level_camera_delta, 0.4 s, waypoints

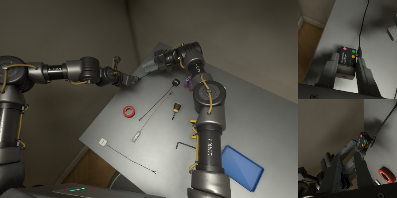R -67 675 489, -92 39 -7, 40 89 -24, 22. L -142 721 460, 41 79 45, 86 -18 -47, 29. Base. Camera 793, -7 90 42, 100 7 0

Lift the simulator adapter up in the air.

R500500500 L496529492516498515471 B500500500
